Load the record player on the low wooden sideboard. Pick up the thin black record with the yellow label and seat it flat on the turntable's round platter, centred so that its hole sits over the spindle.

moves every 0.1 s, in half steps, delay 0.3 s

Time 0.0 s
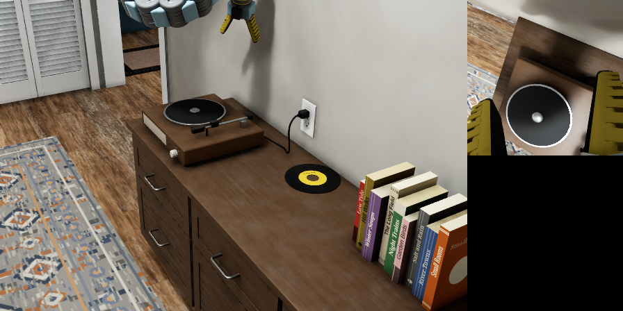C529 R504641723497596529591514462092e472593661

hold
B502500500
B508500500
B516500500
B524500500
B532500500
B539500500
B546500500
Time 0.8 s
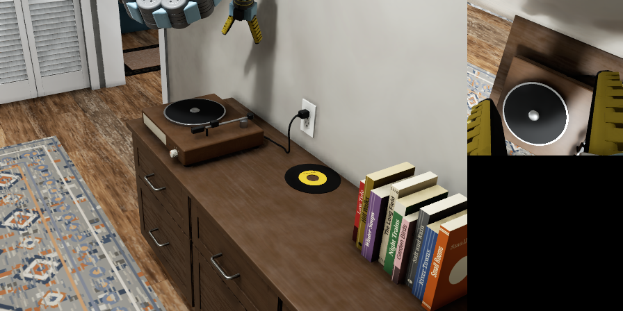C529 R507641718498596529591514462092e475593656

B551500500
B556499500
B561499500
B565500500
B567500500
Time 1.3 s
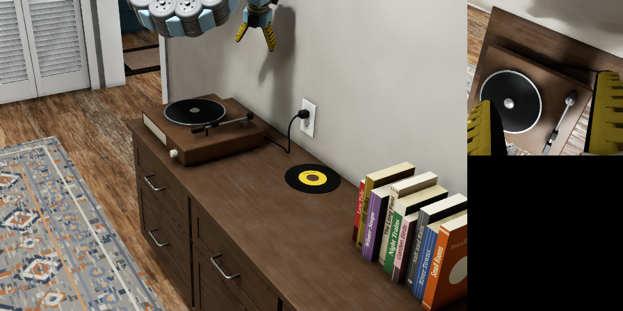C529 R520641695498596529591514462092e487593633

B569500500
B570500500
B570500500
B569500500
B567499500
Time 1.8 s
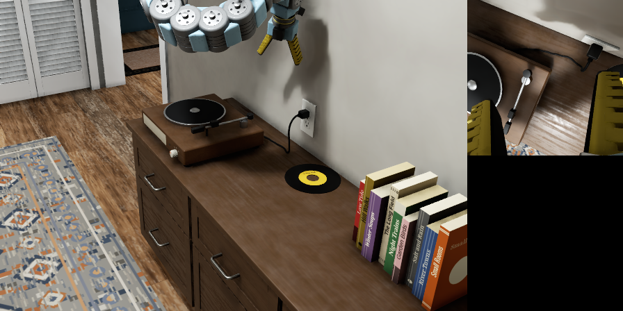C529 R538641663498596529591514462092e506593601

B565499500
B562500500
B557500500
B551500500
B545500500
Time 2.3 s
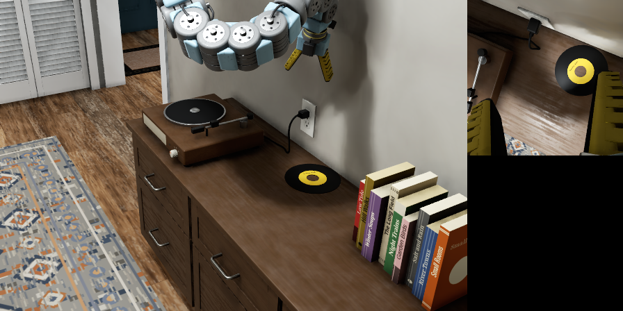C529 R556641631498596529591514462092e524593569

B539500500
B533500500
B526500500
B518500500
B509500500
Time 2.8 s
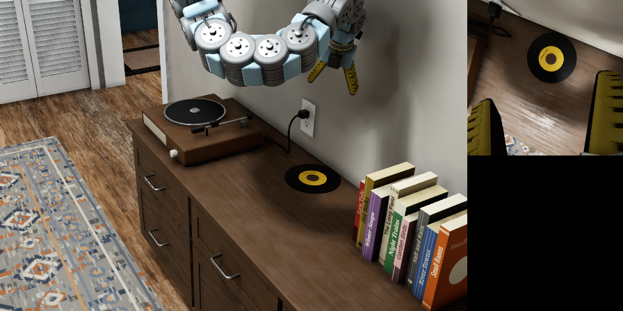C529 R568641610498596529591514462092e536593548

hold
hold
hold
hold
hold
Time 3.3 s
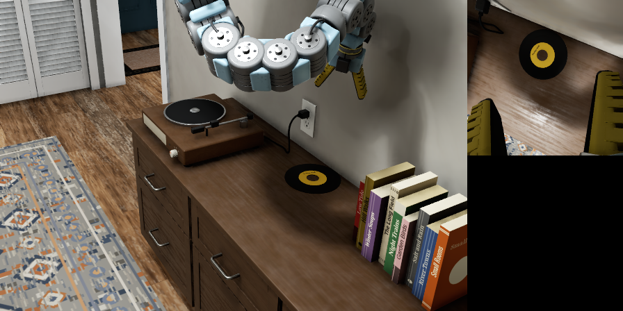C529 R571641606498596529591514462092e538593544

R494524501502494497500
R486552502503484492500
R475576504505472484500e450550493
R471588508508460476500e436564492
R469586512510450470500e429566492
R472578514511444466500e431556489
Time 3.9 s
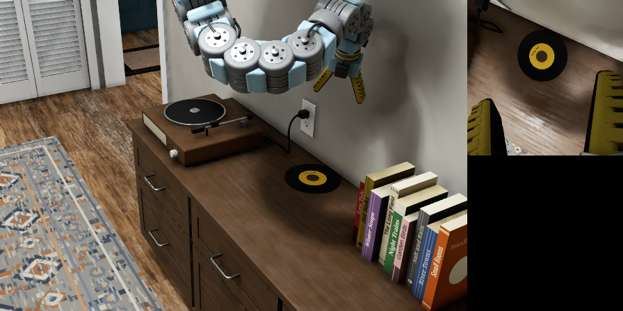C529 R569649607499595530595510470092e533599543

R475568514509440462500e438546489
R480558517507438460500e446542492
R483554520506438459500e459530492
R488554523504436458500e473518492
R492556524501436458500e480524500
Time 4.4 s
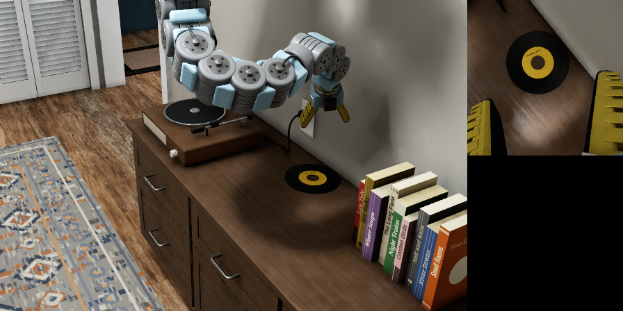C529 R562670610509591540596481520092e517614542

R498558529499438457500e490528507
R508568533498442459500e502532517
R513576532498450463500
R519574532498464473500
R521568528498476483500
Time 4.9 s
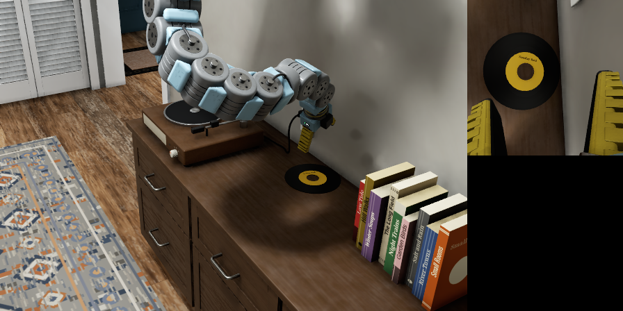C529 R560686618516585549556451567092e514621543

R519552522500488490500
R513540512
R505524504
R503508502
R501500498498500499500
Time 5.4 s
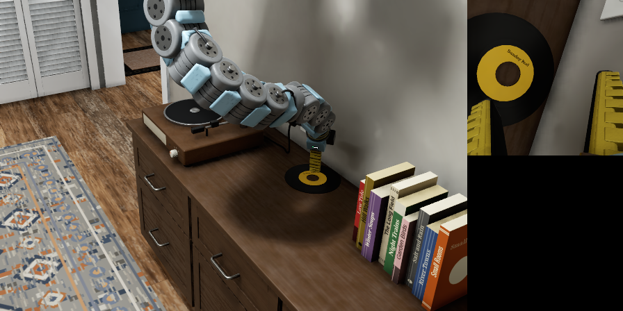C529 R565703626518582554527443578092e517630552

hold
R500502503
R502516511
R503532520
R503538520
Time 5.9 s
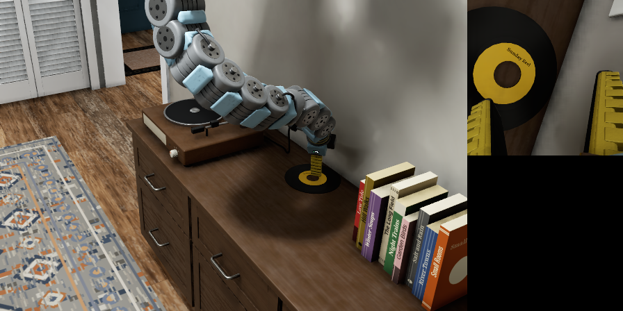C529 R566705626519583553527444578092e517631553

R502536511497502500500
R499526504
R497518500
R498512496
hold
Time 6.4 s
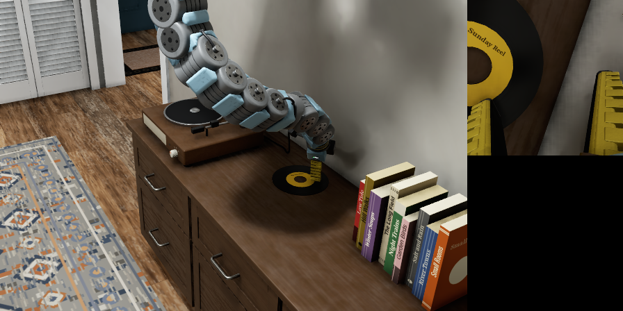C529 R567713630519583552528444578092e517636560

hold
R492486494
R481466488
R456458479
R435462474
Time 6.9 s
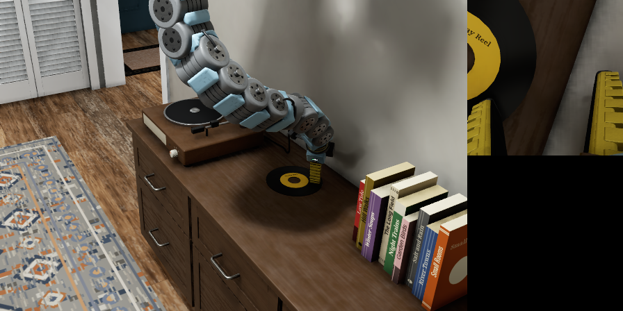C529 R566714630518584551528445579092e517635559

R432476471e455488447
R447488478
R470496487
R488498496
hold
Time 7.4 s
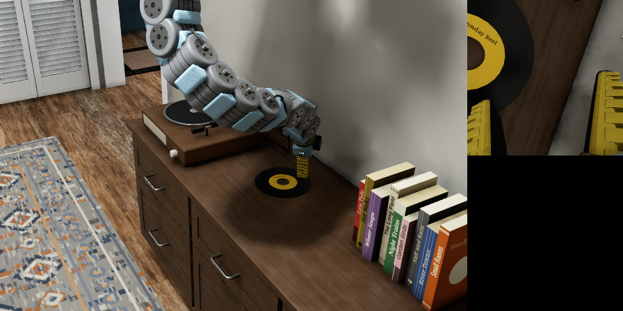C529 R553705624519584551528445579092e508631546

hold
R480516503
R462530507
R461538506501498498500
R475534504
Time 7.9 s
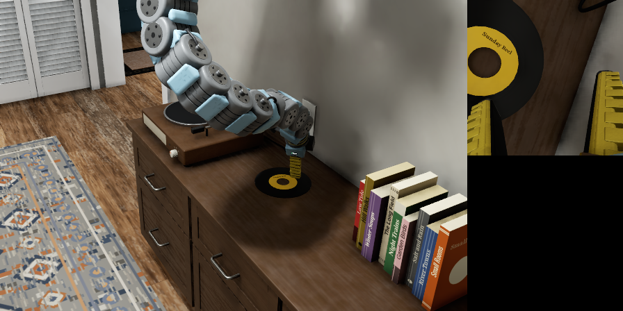C529 R550705623519583552528445579092e506631545

R487528500
R496520499502500501500
R500510497
hold
hold
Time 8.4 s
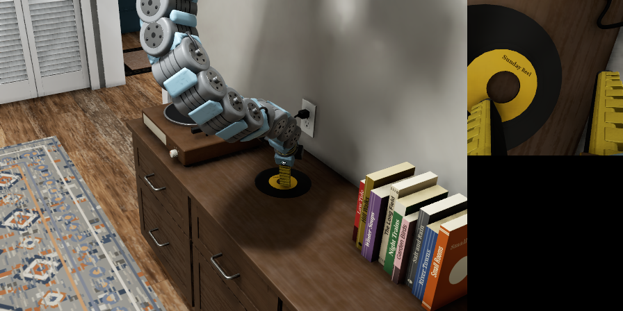C529 R543714624519583553527444578092e502636547

R487504490
R473504482
R453504473
R441504466
R429504462
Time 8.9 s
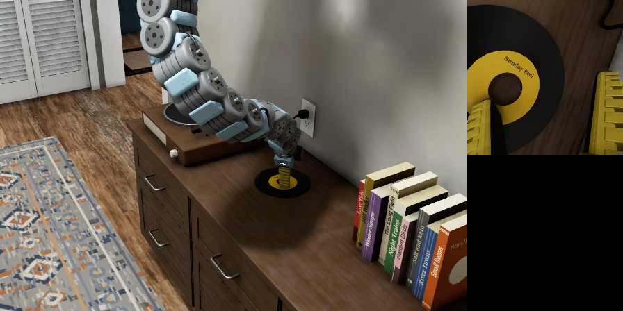C529 R541714623518583553527444578091e500636545

R426504459
R421506456
R421504459502500501500
R422504457
R422504457
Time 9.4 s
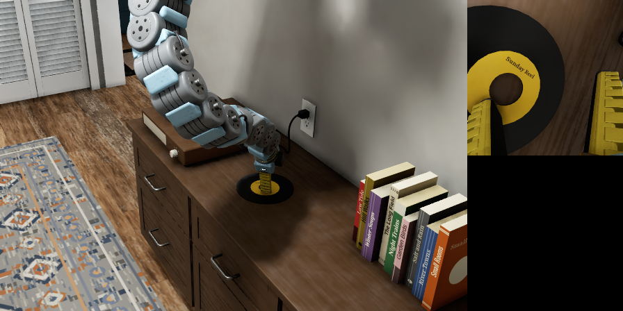C529 R524714613519583552527444579092e483635534

R422504457
R424504458
R435504464
R446504469
R463504480
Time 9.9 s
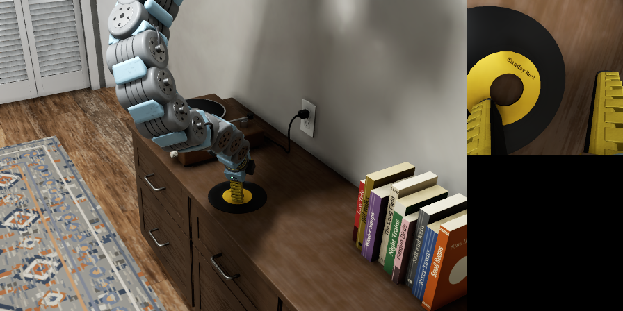C529 R503714602519583552527444579092e464632524

R475502484
R484496491503506500500
R491486496507516498500
R484474498511528496500e402490517
R475468496514536495500e370488538
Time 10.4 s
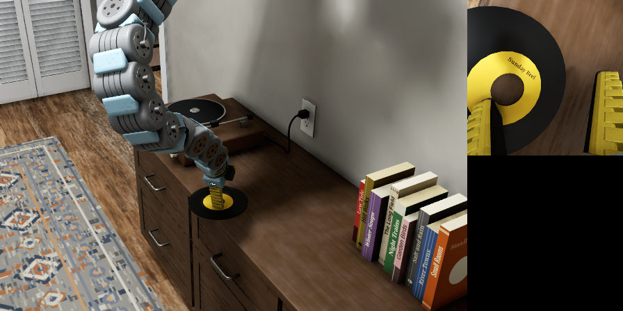C529 R492714595519583552528444578092e454629520

R468476496512536494500e366486550
R471482496512532491500e385486551
R474486495510528493500e408486546
R475492494508524493500e432488537
R478494496506522492500e450486527
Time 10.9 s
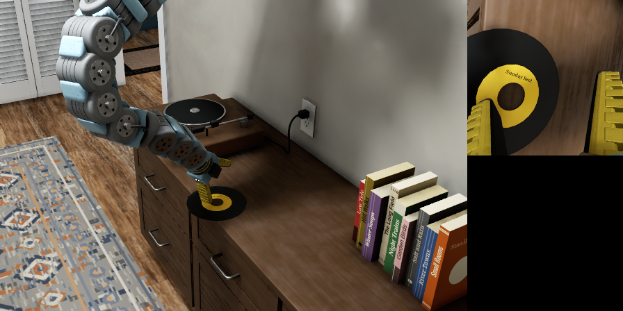C529 R486708594537577552545436562092e424626530

R478496496505520494500
R480496497506520495500
R479500494504518495500
R479502494504518495500
R478500499505520494500
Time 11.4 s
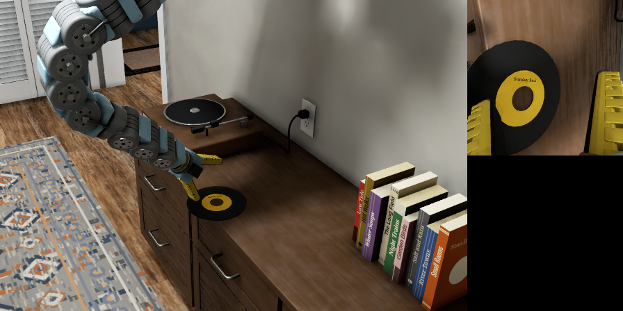C529 R480706593553571547553429547092e411622537

R477500498505520494500
R469506494504526491500
R462510494507534488500
R457516498507540488500
R461524496505540486500
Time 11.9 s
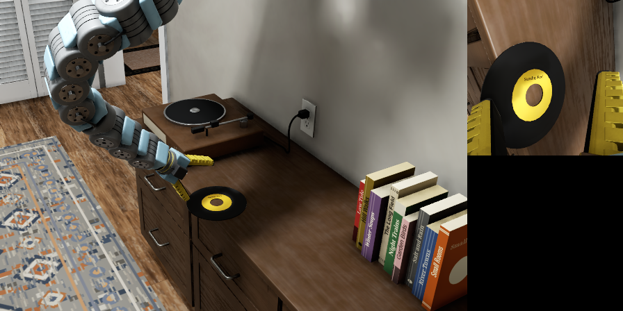C529 R473706592565566539556424534092e409619538

R468534496502538487500
R479544494501534488500
R488548496500530490500
R500548493499526492500
R509544494499520494500
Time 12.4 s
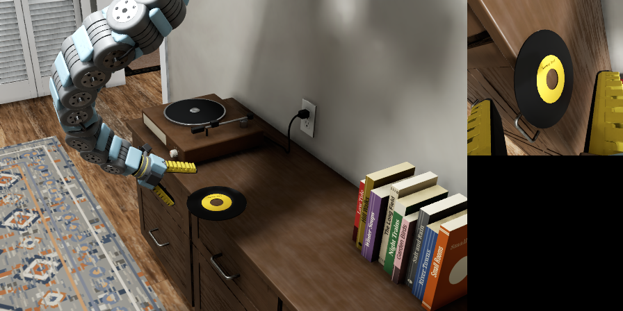C529 R463712590582555517554417510092e406629552

R512528497500512497500
R507512498
hold
hold
hold
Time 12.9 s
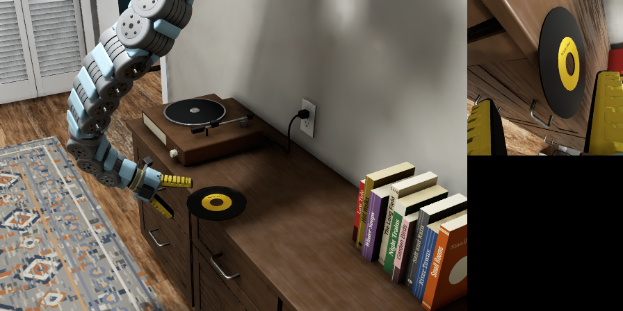C529 R463722590587550503550413501092e411638563

R501502498
R511504498500500500460
R529508502497500500460
R532508504497500500460
R516504502500500500460
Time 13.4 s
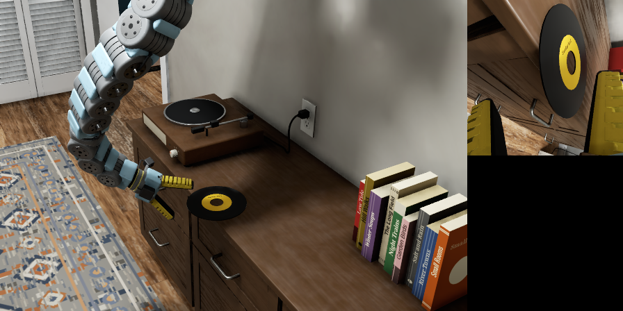C529 R463722589587550503550413501092e412638563

R501502498500500500460
R498500499500500500460
R499500502500500500474
hold
hold
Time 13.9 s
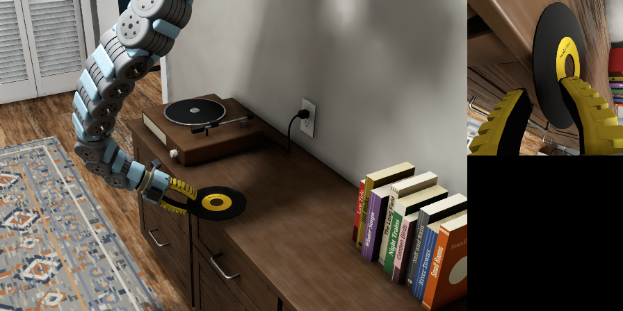C529 R468723589587549502549413502017e413639563

hold
R502496501500500500500
R502488501501500496500
R506474502501500488500
R513460502500500483500
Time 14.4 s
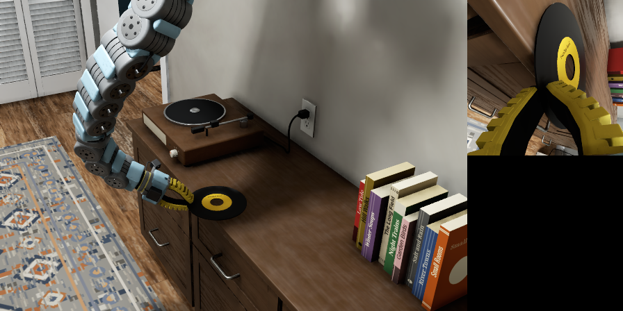C529 R468723590587549502549413502002e413640564

R521444506500500477500
R527432508500500473500
R533424512502500474500
R535422514501500478500
R532420514499500484500
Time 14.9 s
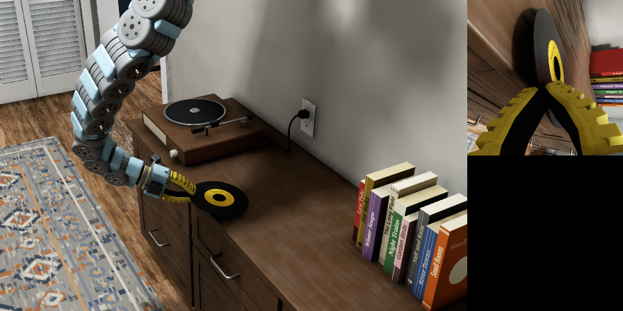C529 R471713591593536502536407501000e412638563

R526420512
R522422507
R518430506501500496500
R510452503
R506476502501498496500
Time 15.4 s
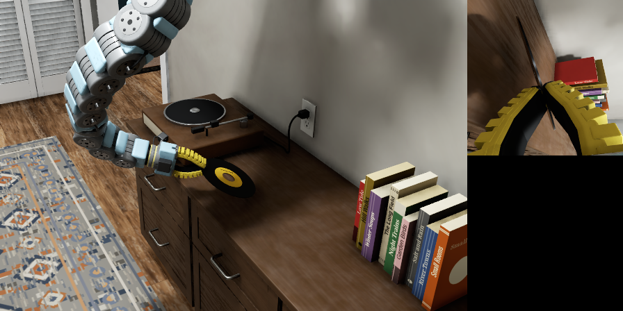C529 R480691594597525502525403501000e408628559

hold
hold
hold
R500496500
R500482500e503486500
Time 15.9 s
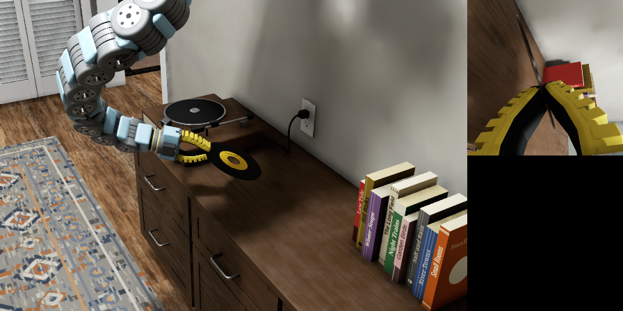C529 R482683595597523503523403501000e407624558

R500466500e504468498
R501454498e503456500
R502448501e499450502
R500448500e499452502
R500452500e500456500
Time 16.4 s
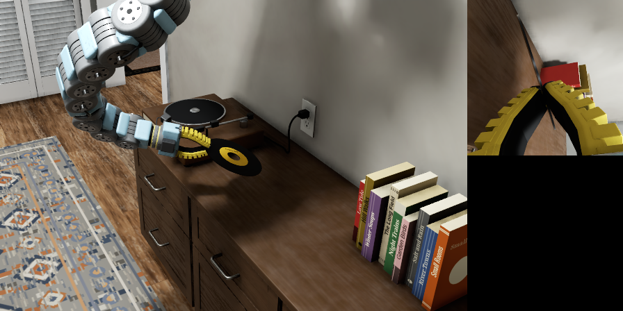C529 R482678595597523503523403501000e407618558

R500462500e503464500
R500478500e504478501
hold
hold
hold
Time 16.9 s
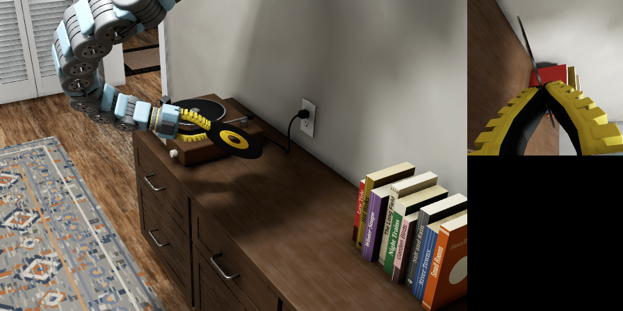C529 R482665595597523503523403501000e407606558

hold
hold
B498500500
B491500500
B481500500
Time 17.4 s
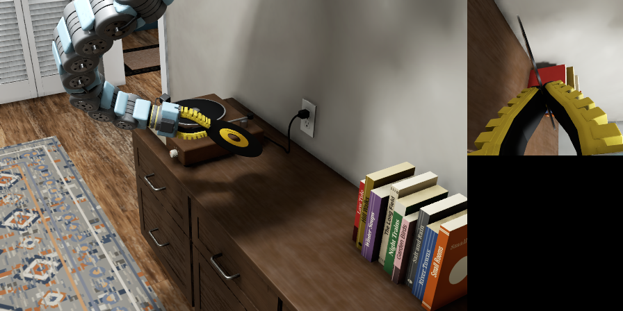C529 R482665595597523503523403501000e407606558

B470500500
B461500501
B453500501
B446500500
B440501500
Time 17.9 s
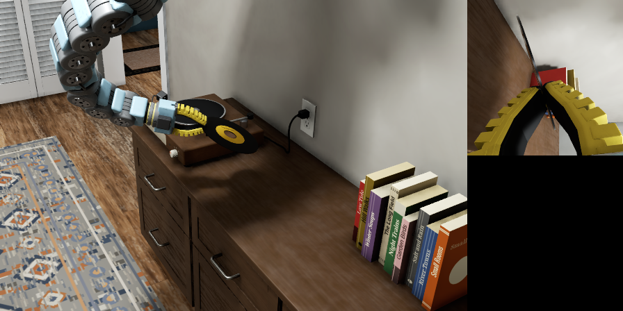C529 R477665603597523503523403501000e401606568

B436501501
B434500501
B433500501
B434500500
B437500500
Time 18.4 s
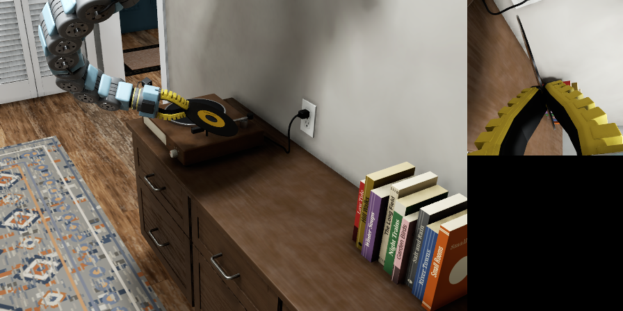C529 R461665631597523503523403501000e385606597

B441501501
B447501501
B455500500
B464500500
B472500500
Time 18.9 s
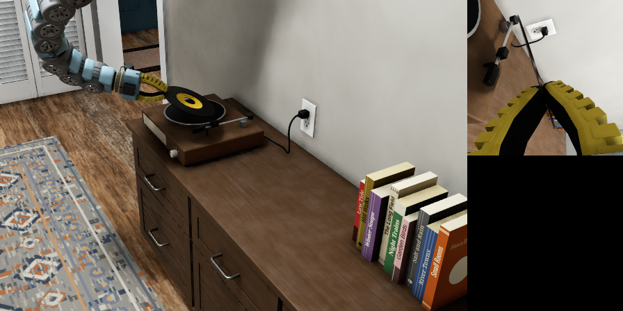C529 R444665661597523503523403501000e368606626

B482500500
B493500500
hold
hold
hold
